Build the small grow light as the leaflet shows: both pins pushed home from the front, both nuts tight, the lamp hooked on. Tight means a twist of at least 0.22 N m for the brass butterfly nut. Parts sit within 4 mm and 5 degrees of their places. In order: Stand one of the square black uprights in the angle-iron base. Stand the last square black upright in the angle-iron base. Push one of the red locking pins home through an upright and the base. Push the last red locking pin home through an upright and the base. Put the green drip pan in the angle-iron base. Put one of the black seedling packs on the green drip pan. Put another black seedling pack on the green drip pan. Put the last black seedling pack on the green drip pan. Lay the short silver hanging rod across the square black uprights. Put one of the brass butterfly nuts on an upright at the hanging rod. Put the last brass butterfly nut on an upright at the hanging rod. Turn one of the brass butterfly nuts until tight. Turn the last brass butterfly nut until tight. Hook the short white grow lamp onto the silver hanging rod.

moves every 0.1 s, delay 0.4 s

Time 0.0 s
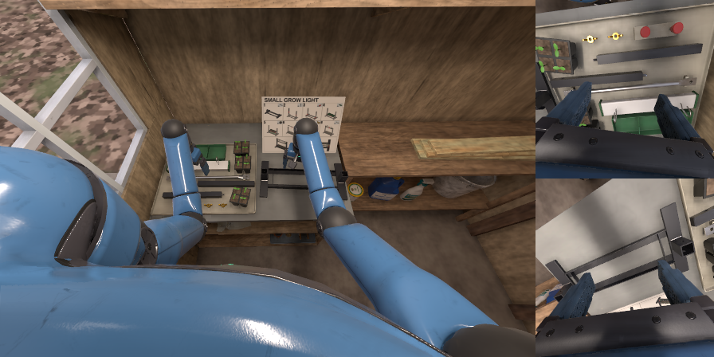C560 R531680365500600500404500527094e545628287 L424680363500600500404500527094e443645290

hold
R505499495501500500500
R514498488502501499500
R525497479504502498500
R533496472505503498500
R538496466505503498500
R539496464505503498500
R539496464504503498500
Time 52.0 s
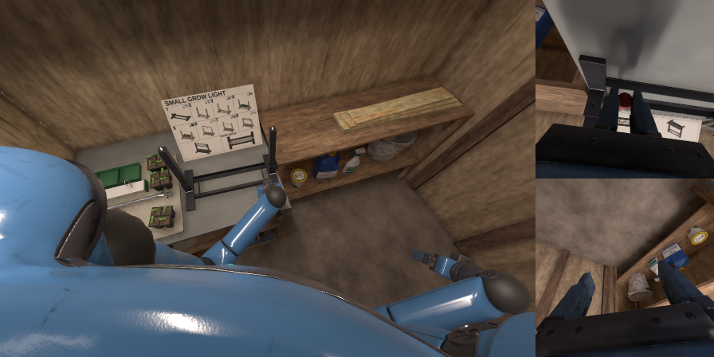C560 R630670272518591538410500543094e552652224 L498699355484578561403499476020e454652258

L501500501
L509502504
L518503507501500500500
L522503508
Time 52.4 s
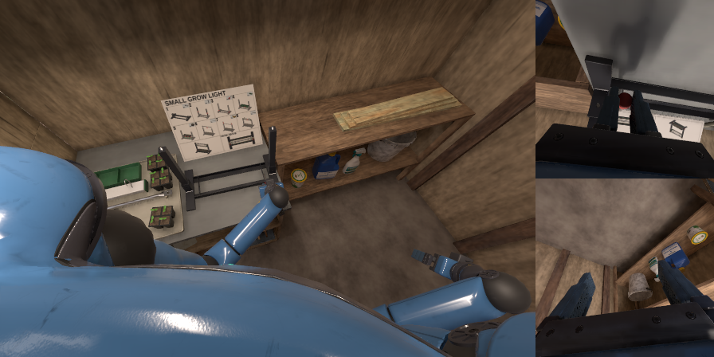C560 R630670272518591538410500543094e552652225 L499700356484577562403500475020e456652260

L522503509
L514502508
L506501507
L501501506
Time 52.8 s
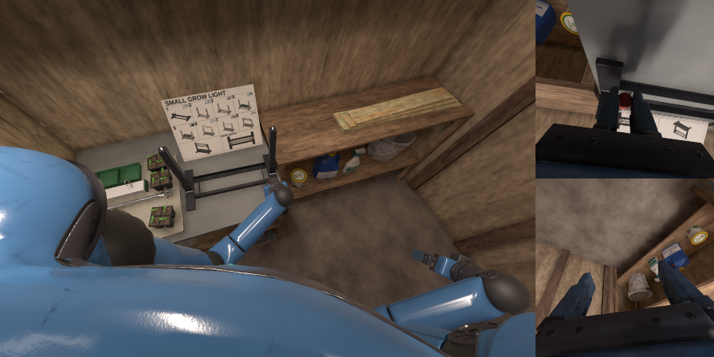C560 R630670272518591538410500543094e552652225 L505701358484576562403500475020e459652263

L499500507
L498499507
L498499507
hold
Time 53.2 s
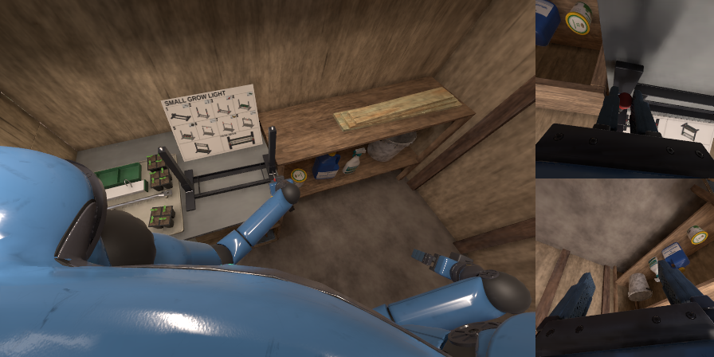C560 R630670272518591538410500543094e552652225 L510702362484576562403500475020e463651267

L499500501
hold
hold
hold
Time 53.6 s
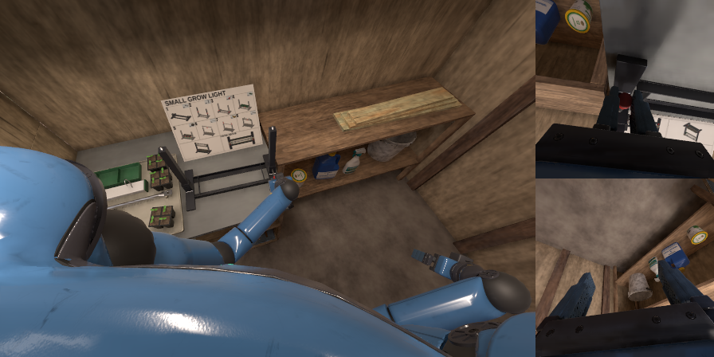C560 R630670272518591538410500543094e552652225 L509702365484576562403500475020e465650269

hold
hold
L501499499
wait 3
L497500509
L495500518
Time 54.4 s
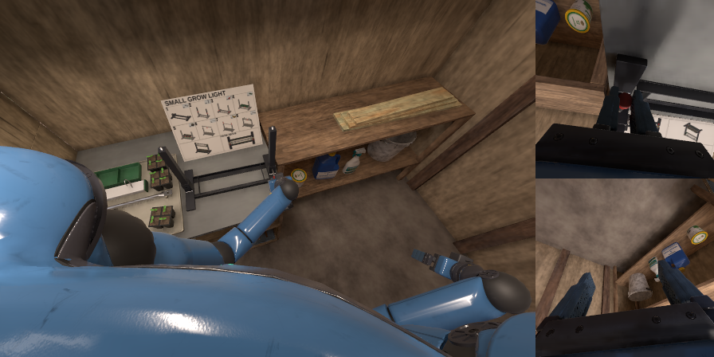C560 R630670272518591538410500543094e552652225 L509702365484576562403500475020e465650269

L495499519
L496500515
L497500512
L498499509
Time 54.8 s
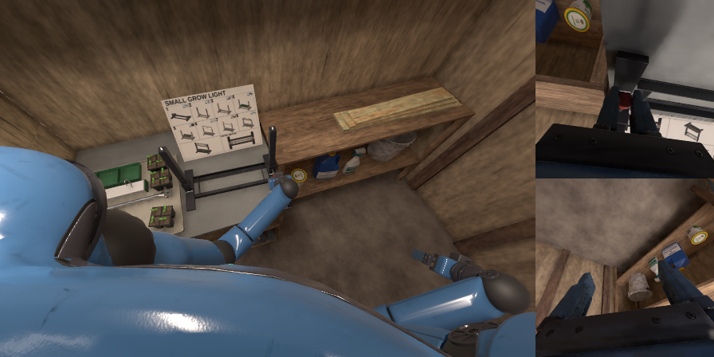C560 R630670272518591538410500543094e552652225 L508702367484576563403500475020e465650270

L499499504
hold
L499500500
hold
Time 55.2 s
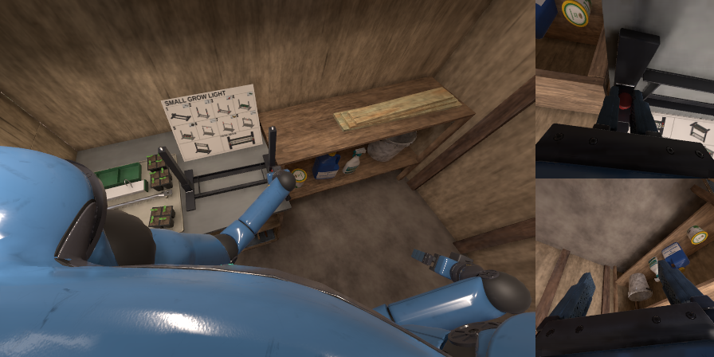C560 R630670272518591538410500543094e552652224 L507702374484577562403500475020e467649274

hold
L500499501
L500499502
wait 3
L499500502500500500525
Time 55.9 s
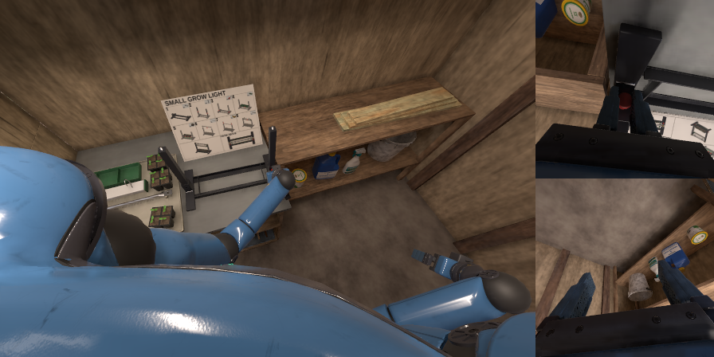C560 R630670272518591538410500543094e552652225 L506702374484577562403500475020e467649275

hold
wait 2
L500500501
hold
hold
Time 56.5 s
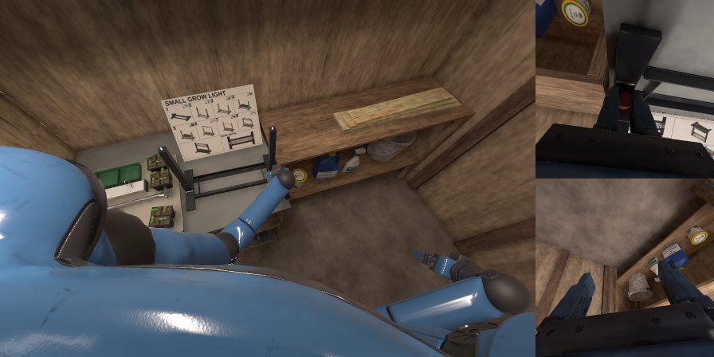C560 R630670272518591538410500543094e552652225 L506702375484577562403500475024e467649275

hold
hold
L502489492
L504478482500500500505
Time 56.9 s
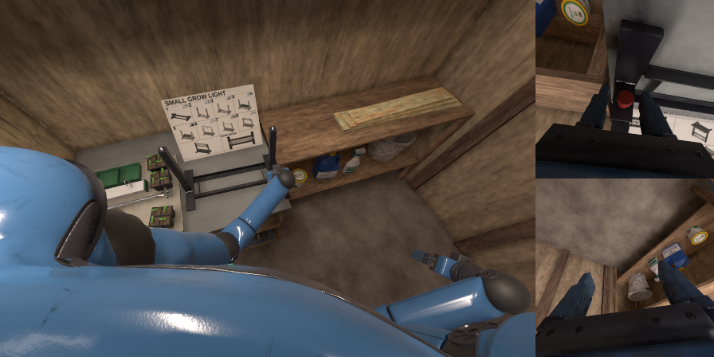C560 R630670272518591538410500543094e552652224 L506702375484577562403500475045e467649275

L504473475499501501500
L501472471496503503500
L492477469492506506500
L480485469488509508500
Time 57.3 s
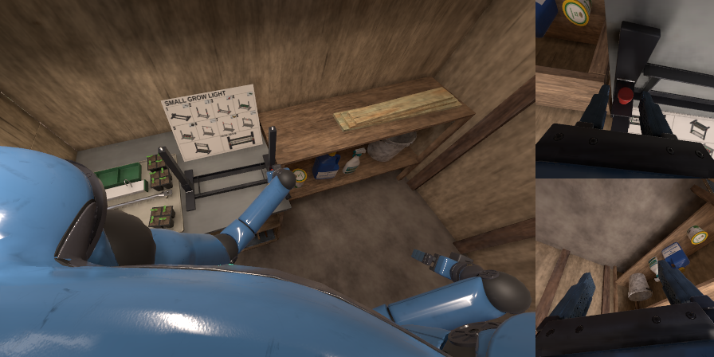C560 R630670272518591538410500543094e552652224 L507699372484577562403500475045e467649274

L468492471486510508500
L460496474486510508500
L454499476486510509500
L451501477486510509500
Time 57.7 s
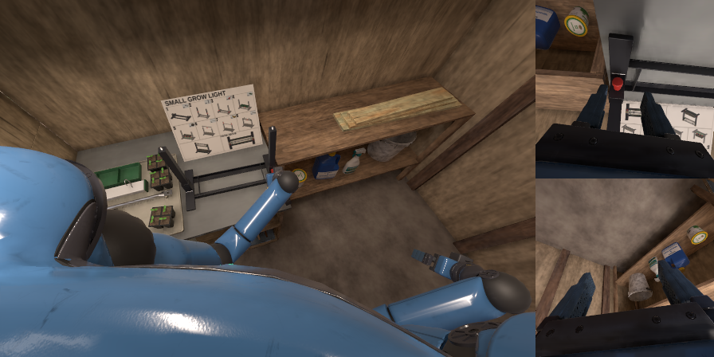C560 R630670272518591538410500543094e552652225 L505688360483581557402492483050e463651268

L449502479486510508500
L447503480486510508500
L446503481486510508500
L446503481486510507500
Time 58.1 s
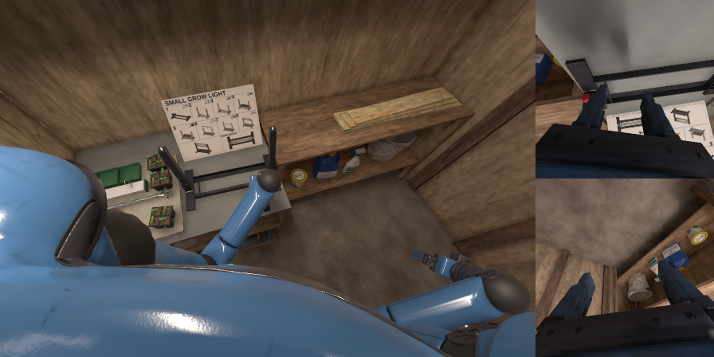C560 R630670272518591538410500543094e552652225 L487686348481589542402478501050e456652260

L446503482486509507500
L445502483485509508500
L445501482485509508500
L446500482485509508500
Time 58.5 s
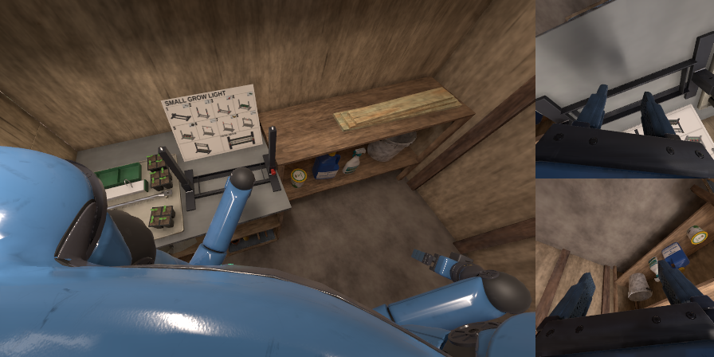C560 R630670272518591538410500543094e552652225 L464687339476594526407470522050e451652253

L447498483485510508500
L448497483485510507500
L449496483484509507500
L450495483484508508500
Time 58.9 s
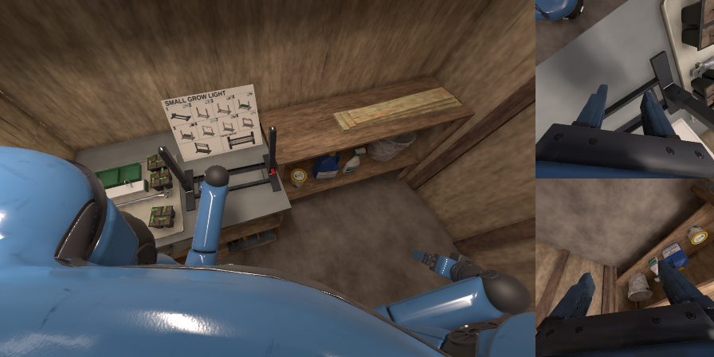C560 R630670272518591538410500543094e552652225 L441688331469595509415468542050e451652249

L452493483484508508500
L454491483484509508500
L455489482484508508500
L456488482484508507500
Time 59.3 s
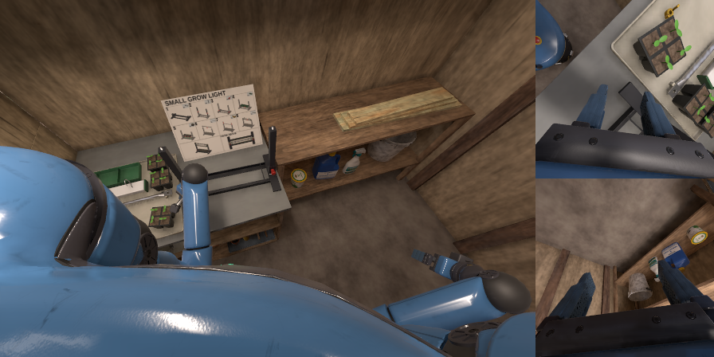C560 R630670272518591538410500543094e552652225 L418687324460591492425472561050e452652251

L457487482484508507500
L459485482484507508500
L463485482484506507500
L467486484486506506500
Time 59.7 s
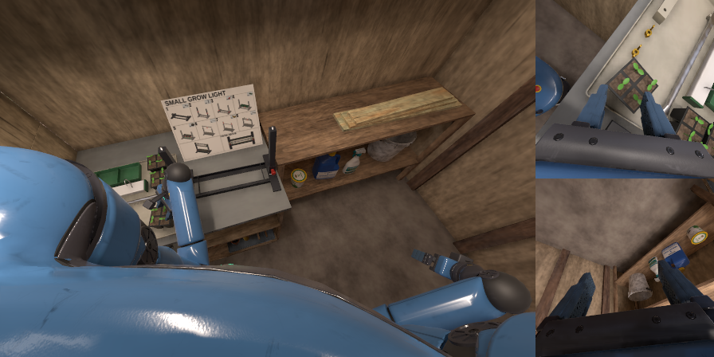C560 R630670272518591538410500543094e552652225 L398683316449583477436481575050e452652255

L475489488489504505500
L484492491493502504500
L492495495496501503500
hold
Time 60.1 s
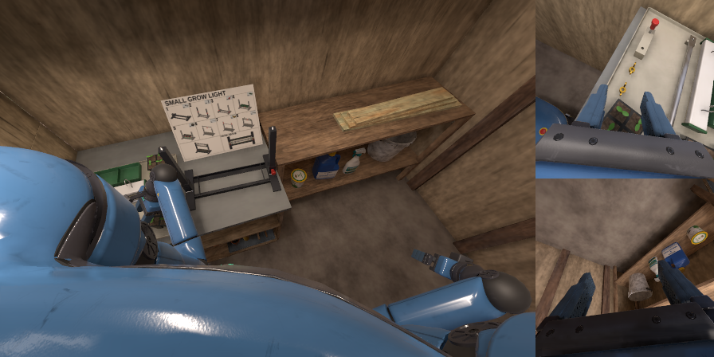C560 R630670272518591538410500543094e552652225 L381676308439571465446495584050e451652258

hold
hold
B498504500
B494511500
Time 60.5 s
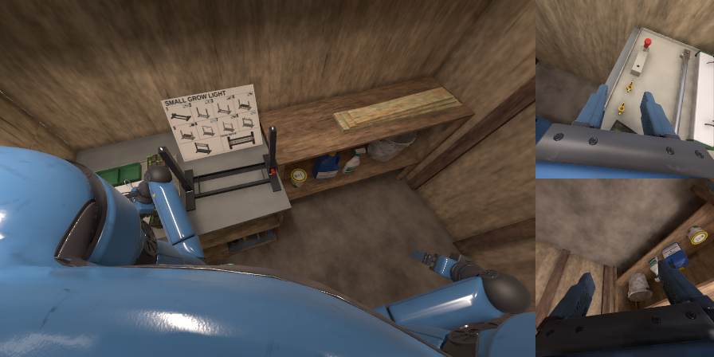C560 R630670272518591538410500543094e552652225 L375674305434564461449500586050e450652259

B489519500
L496502499 B485526500
B482532500
B480536500
